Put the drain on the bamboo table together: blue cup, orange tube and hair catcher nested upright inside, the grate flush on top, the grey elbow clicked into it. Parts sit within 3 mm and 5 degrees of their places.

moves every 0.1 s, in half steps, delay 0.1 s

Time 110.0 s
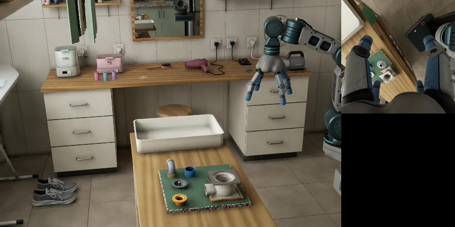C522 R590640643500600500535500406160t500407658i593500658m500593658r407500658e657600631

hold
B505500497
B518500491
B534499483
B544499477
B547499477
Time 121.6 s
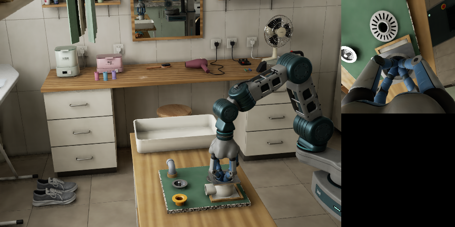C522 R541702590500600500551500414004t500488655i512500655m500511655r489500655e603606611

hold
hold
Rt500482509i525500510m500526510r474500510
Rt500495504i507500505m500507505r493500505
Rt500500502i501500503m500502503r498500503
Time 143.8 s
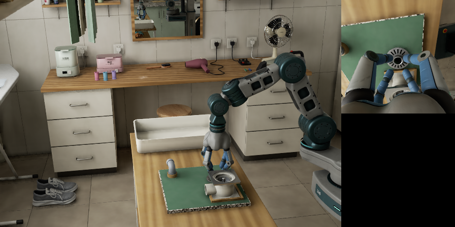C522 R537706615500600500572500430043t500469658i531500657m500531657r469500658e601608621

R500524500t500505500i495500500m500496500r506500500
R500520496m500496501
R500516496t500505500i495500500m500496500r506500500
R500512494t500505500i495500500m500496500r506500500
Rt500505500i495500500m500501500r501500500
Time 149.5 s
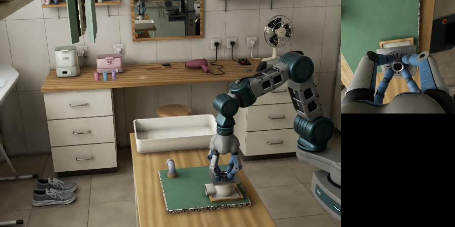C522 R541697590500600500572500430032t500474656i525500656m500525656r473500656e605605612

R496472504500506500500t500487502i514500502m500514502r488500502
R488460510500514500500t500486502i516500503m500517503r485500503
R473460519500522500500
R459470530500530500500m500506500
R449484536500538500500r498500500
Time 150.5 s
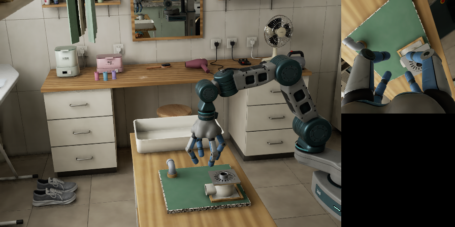C522 R525687602500600500532500405062t500460658i540500658m500540657r460500658e596608613

R457506532500540502500
R457508530500540502500
R457508530500538500500
R457510530500538500500
R457512532502540502500
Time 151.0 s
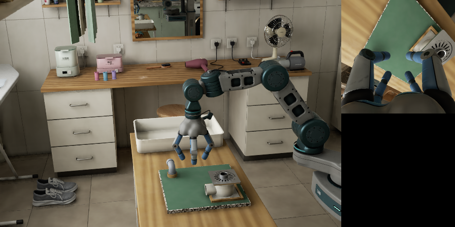C522 R513689610501600499497499400062t500460658i540500658m500540657r460500658e585613613

R457514532502540502500
R453516534500538500500
R451520536500538500500
R451522534500536502500
R455522532500532502500
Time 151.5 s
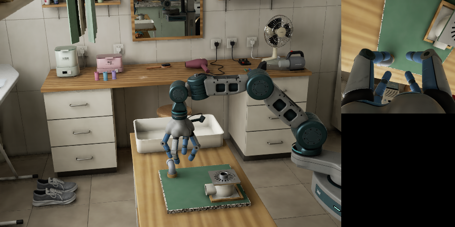C522 R501693619501600500462500408062t500460658i540500658m500540657r460500658e574621615

R465518527500522502500
R475512517502514502500
R486506507502508500500
hold
R498502502
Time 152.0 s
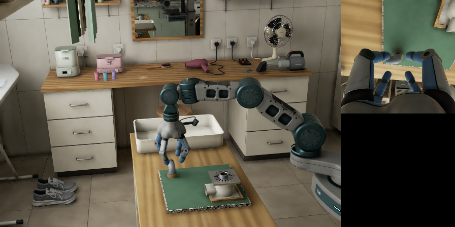C522 R494696624501600500448500415062t500460658i540500658m500540657r460500658e566629615

hold
hold
hold
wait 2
R500508500
R500520498
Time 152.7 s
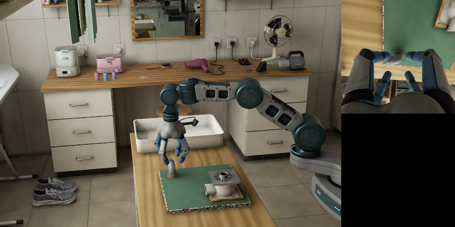C522 R494696624500600500448500415062t500460658i540500658m500540657r460500658e565629615

R500536498e502512508
R500544500e500512508
R500542502
R500532500t500505500i494500500m500496501r505500500
R500524498500498502500
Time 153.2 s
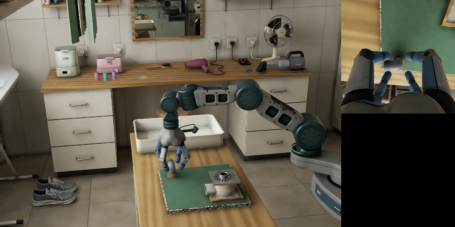C522 R494705624501600500448500415062t500460658i540500658m500540657r460500658e565631616

R500516500t500505500i494500500m500495500r505500500
R500508500t500505500i494500500m500494500r505500500
Rt500505500i494500500m500494500r505500500
Rt500505500i494500500m500494500r505500500
Rt500505500i494500500m500494500r505500500
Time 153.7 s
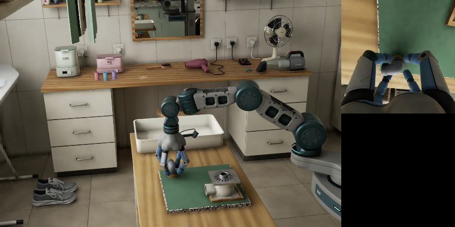C522 R494709624500600500449500414046t500468658i531500658m500533658r467500658e565632616

Rt500505500i494500500m500494500r505500500
Rt500505500i494500500m500494500r505500500
Rt500505500i494500500m500494500r505500500
Rt500505500i494500500m500494500r505500500
Rt500500499i494500500m500494500r500500499
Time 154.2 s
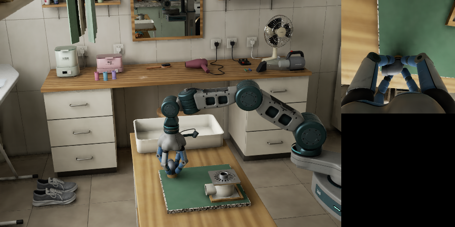C522 R494709624500600500449500414030t500475658i523500658m500524658r474500658e565632617

Rt500502499i497500499m500498499r503500499
Rt500510495i485500492m500485492r516500493
Rt500519491i473500483m500473484r529500485
Rt500523487i465500475m500465476r535500478
Ri466500476m500466477
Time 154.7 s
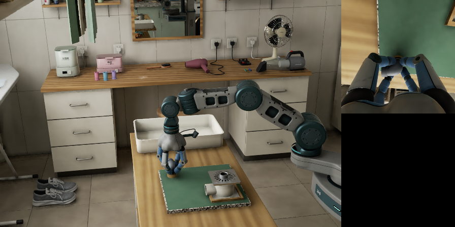C522 R494709623500600500449500414021t500479656i518500657m500520657r478500657e565632616

Rt500516492i473500483m500473484r526500485
Rt500514493i476500485m500476486r523500487
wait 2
R500490502
R500478502
R502460500t500515493i474500484m500474484r525500486
R504448496500502500500t500517492i471500481m500471482r528500484
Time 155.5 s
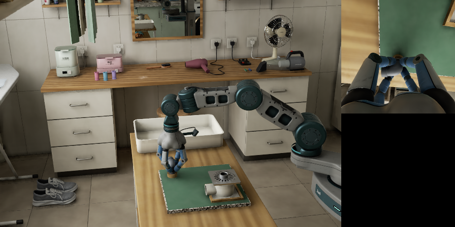C522 R494706624500600500449500414021t500480656i518500657m500519657r478500656e565631616

R519434485t500514494i475500486m500476486r523500488
R535426471500504500500i476500485
R560428458500506500500t500515492i474500483m500474484r525500486
R576442447500506498500
R587460437500506498500t500517491i471500481m500471482r528500484
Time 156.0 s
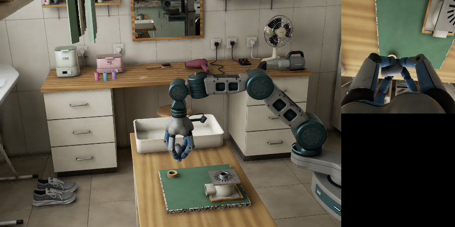C522 R503689617499600500446500416021t500480656i518500657m500519657r478500656e574620614

R591474434500506498500t500519490i468500478m500468479r531500481
R595486432498506498500t500520489i466500476m500467477r533500479e584456493
R595496432498506498500e578464497
R589504437
R580508443500504498500
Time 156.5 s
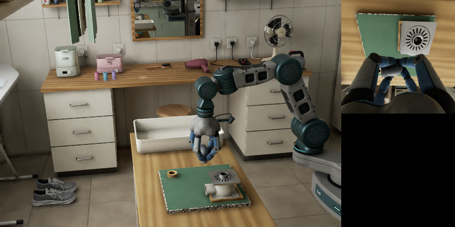C522 R527684600499600500441499419020t500480656i518500657m500519656r479500656e596607611

R566512453
R551512464498502498500
R533510475498502498500
R521506485
Rt500518491i469500479m500470480r530500482
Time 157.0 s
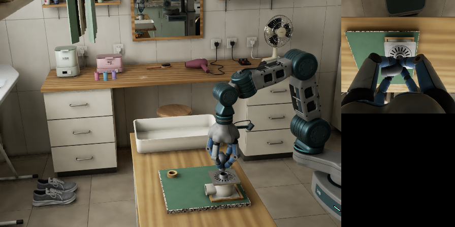C522 R540687591499600500439500421020t500480656i518500657m500519656r479500656e607602610

R502500496t500513494i475500485m500476486r523500488
hold
R500500500
hold
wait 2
R500506496
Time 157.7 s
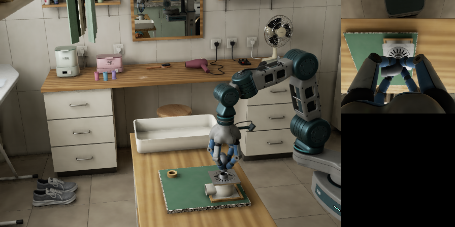C522 R541687590500600500439500421021t500480656i518500657m500519657r478500656e608602610

R500510494
R500516496
R500516498
R500516500
R500512500
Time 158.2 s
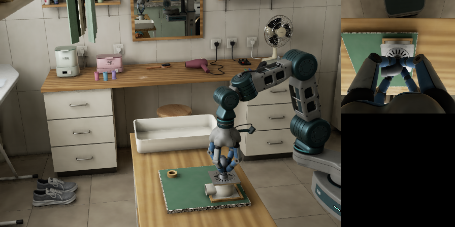C522 R541690589500600500439500420021t500480656i518500657m500519657r478500656e607602610

hold
hold
hold
R500504500
R500510502
R502516502
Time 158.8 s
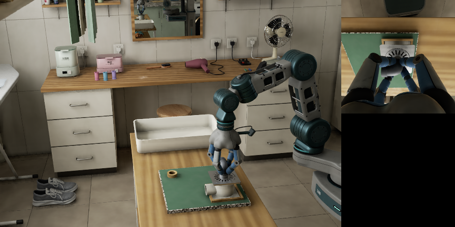C522 R541692589500600500439500420021t500480656i518500657m500519657r478500656e606602610

R502518502t500514493i473500483m501474484r525500486
R502524502t500517491i470500480m501471481r528500483
R500528502t500520489i468500479m500469479r532500480
Rt500521488i467500477m500467478r533500479
hold
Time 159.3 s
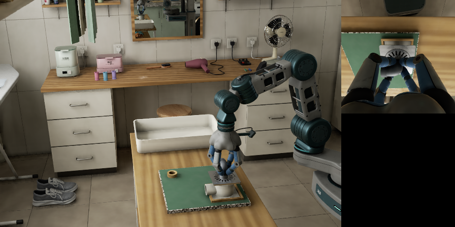C522 R541693589499600499439499420020t500480655i518500656m500519656r479500656e606602610

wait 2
R500518500
R500512500
R500504500
R502498500
R502494502
